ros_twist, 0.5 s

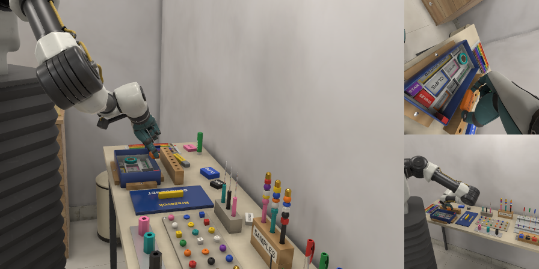R 276 -370 84, 25 -44 -87, 71 69 -14, 29, tips 15 17 124, 15 77 125, 6 45 63, -10 42 56, -22 42 51. Base. Camera -676 -973 494, 87 40 -29, 43 -90 5

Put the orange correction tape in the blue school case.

twist: {linear: {x: -0.024, y: 0.008, z: -0.014}, angular: {x: 0.04, y: -0.01, z: -0.01}}
gripper: {position: 0.014}
thumb: {thumb_x: 0.000, thumb_y: 0.000, thumb_z: 0.000}
index: {index_x: 0.000, index_y: 0.000, index_z: 0.000}
middle: {middle_x: 0.000, middle_y: 0.000, middle_z: 0.000}
ring: {ring_x: 0.000, ring_y: 0.000, ring_z: 0.000}
little: {little_x: 0.000, little_y: 0.000, little_z: 0.000}
cmd_vel: {linear: {x: 0.000, y: 0.000}, angular: {z: 0.000}}
